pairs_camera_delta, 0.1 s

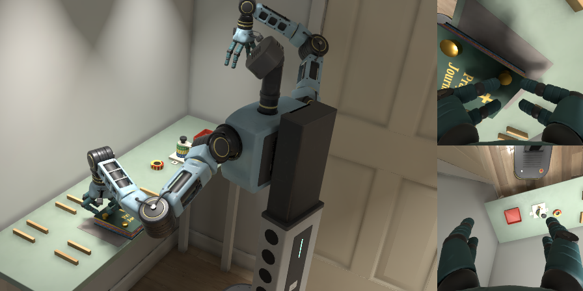R 91 -338 2073, -8 87 48, -69 30 -66, 112, tips 19 -66 131, 19 66 131, -19 66 131, -19 -66 131. L -385 223 1740, -9 83 55, -99 -3 -12, 25, tips 19 20 109, 19 -21 109, -19 -21 108, -19 21 109. Base. Camera 1104, 8 -87 -48

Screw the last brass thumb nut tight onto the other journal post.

R: position x=+0 y=+0 z=+0 rotation rx=+0.0 ry=+0.0 rz=-0.1 thumb thumb_x=+0 thumb_y=+0 thumb_z=+0 index index_x=+0 index_y=+0 index_z=+0 middle middle_x=+0 middle_y=+0 middle_z=+0 ring ring_x=+0 ring_y=+0 ring_z=+0 | L: position x=+5 y=+0 z=+2 grip=-1 thumb thumb_x=+0 thumb_y=+0 thumb_z=+0 index index_x=+0 index_y=-1 index_z=+0 middle middle_x=+0 middle_y=+0 middle_z=+0 ring ring_x=+0 ring_y=+1 ring_z=+0 | base forward=+0 left=+0 turn_left=+0.0
